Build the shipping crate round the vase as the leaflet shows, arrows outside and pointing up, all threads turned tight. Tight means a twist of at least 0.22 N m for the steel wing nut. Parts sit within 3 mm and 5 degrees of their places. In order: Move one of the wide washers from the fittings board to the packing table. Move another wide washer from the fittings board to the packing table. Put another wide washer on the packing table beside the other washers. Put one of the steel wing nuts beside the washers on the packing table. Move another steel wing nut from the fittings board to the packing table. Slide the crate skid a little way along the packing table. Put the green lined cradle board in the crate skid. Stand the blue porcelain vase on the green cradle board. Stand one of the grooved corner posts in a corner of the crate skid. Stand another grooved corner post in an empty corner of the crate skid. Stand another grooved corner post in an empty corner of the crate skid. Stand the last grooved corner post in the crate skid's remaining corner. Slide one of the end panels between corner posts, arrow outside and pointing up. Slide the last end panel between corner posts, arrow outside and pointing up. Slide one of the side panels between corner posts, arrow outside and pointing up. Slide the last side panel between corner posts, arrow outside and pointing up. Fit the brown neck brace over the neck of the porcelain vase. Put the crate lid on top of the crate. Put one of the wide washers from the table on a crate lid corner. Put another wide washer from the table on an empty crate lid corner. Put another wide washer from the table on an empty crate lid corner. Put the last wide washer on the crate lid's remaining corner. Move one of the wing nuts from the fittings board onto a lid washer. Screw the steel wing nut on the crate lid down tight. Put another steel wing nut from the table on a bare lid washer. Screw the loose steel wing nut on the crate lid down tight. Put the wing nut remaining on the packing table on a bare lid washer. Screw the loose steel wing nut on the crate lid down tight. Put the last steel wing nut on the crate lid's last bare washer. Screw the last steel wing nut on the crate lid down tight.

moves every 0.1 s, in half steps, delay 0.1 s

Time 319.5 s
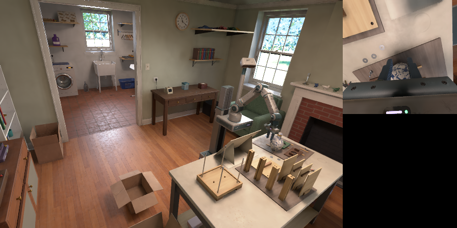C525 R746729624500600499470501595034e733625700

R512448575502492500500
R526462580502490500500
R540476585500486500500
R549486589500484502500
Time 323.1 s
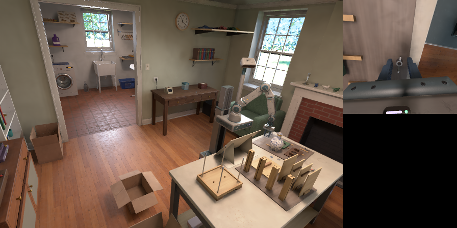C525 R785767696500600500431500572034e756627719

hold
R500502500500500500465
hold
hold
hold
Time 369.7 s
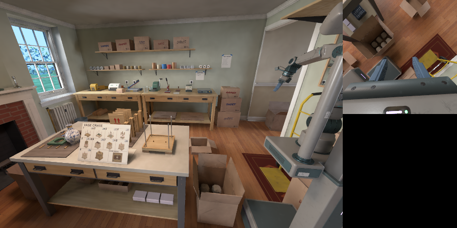C521 R718560537476594525573500569060e719492439

B570500501
B572500501
B573500500
B574500500
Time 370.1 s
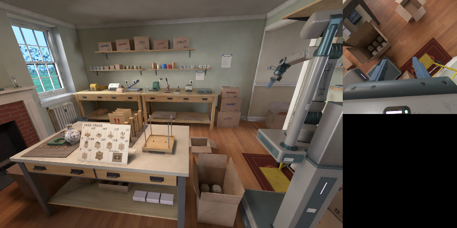C521 R722560566476594525573500569060e723492468

B575500501
B577500501
B578500501
B578500501
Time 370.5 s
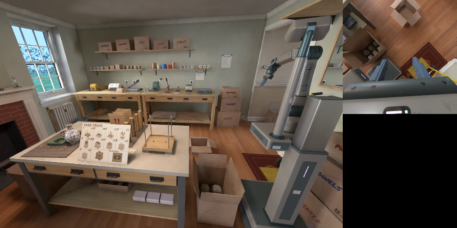C521 R726560593476594525573500569060e726492492

B578500501
B579500501
B579500500
B578500500
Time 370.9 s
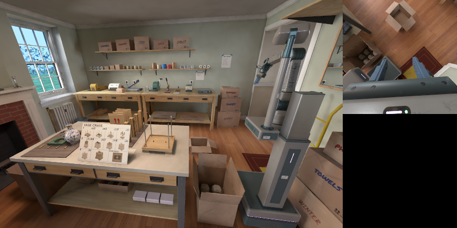C521 R731560626476594525572500569060e731492525

B578500500
B577500501
B577500501
B576500501
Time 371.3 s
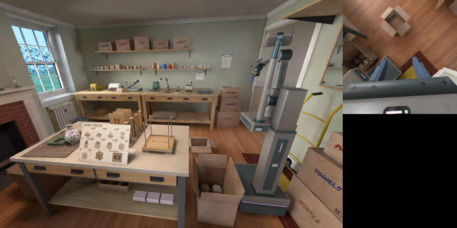C521 R735560659476594525572500569060e736492558

B574500501
B572500501
B571500501
B570500500
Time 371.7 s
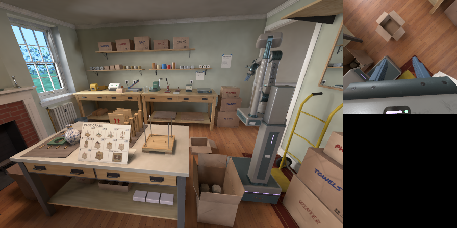C521 R740560694476594525572500569060e741492596

B568500500
B565500500
B563500501
B560500501
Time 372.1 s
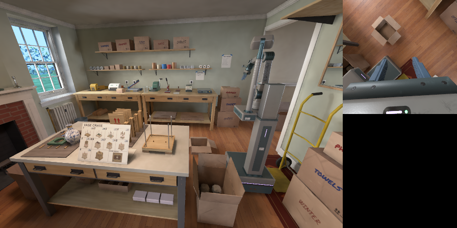C521 R743561719476594525572500569060e744492617

B558500501
B555500500
B552500500
B548500500
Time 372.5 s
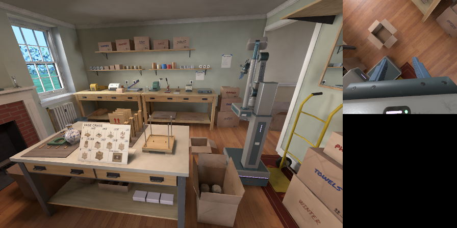C521 R746561746476594525572500569060e748492647

B545500501
B542500501
B539500500
B535500500
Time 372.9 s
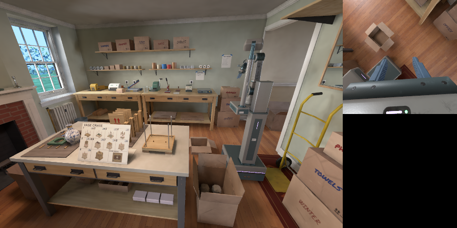C521 R748561762476594525572500570060e750492661

B531500500
B528500500
B524500500
B520500500
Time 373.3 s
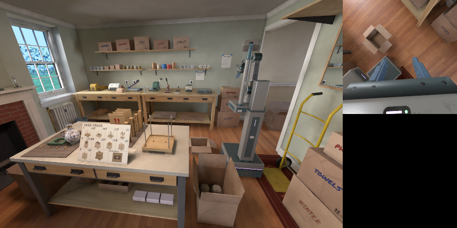C521 R750560776476594525572500570060e751492674

B516500501
B512500501
B508500500
hold
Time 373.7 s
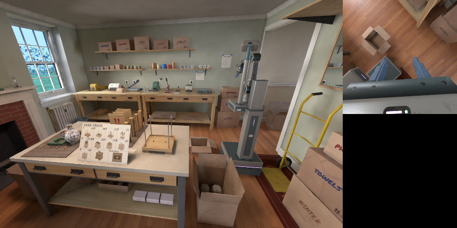C521 R751561783476594525572500570060e752492682

B503500499
B507500496
B515500492
B523500488
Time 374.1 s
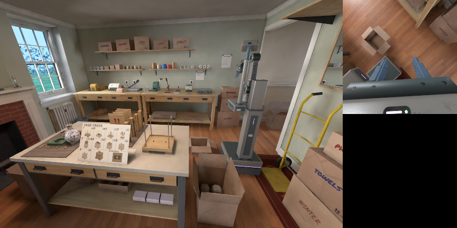C521 R751560784476594525572500569060e753492684

B531500484
B537499481
B543499477
B549499475
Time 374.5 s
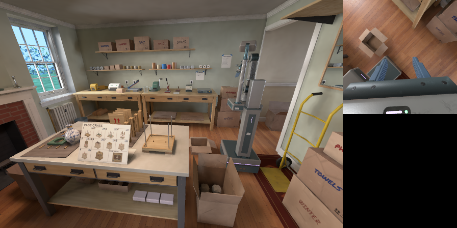C521 R758560796477594526575500566060e755492695

B555499473
R512504504 B560498467
B564498466
B568498466
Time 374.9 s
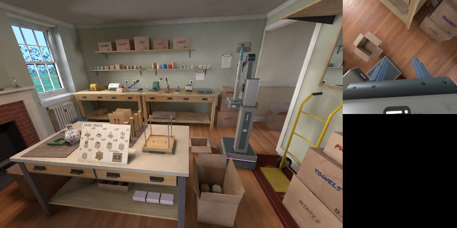C521 R771560818480594527580500560060e762492717

B570498467
B572497466
B574497464
B575497464
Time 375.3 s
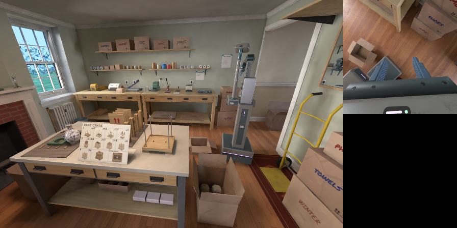C521 R793561844482594529586500552060e772492744

B575497465
B573497465
B571497464
B569498467
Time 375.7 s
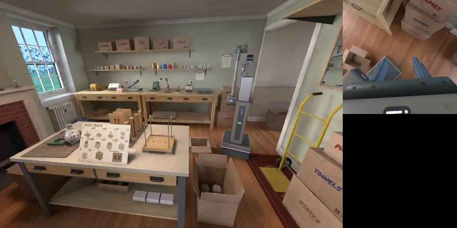C521 R822561872486594531591500541060e791492779

B566498469
B563498470
B558498471
B553499476
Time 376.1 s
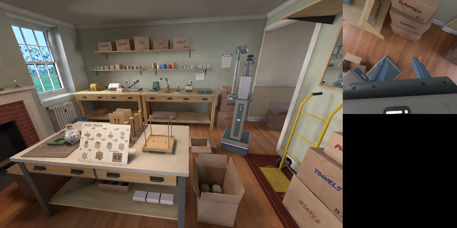C521 R844561889489594532594500533060e802492796

B548499484
B542499482
B535499480
R494500505 B528499486
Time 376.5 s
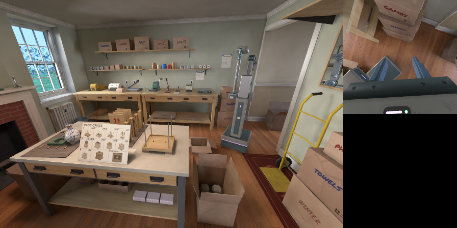C521 R865561903491594533597500526060e817492815

R498498496 B520500490
B512500493
hold
B502500499
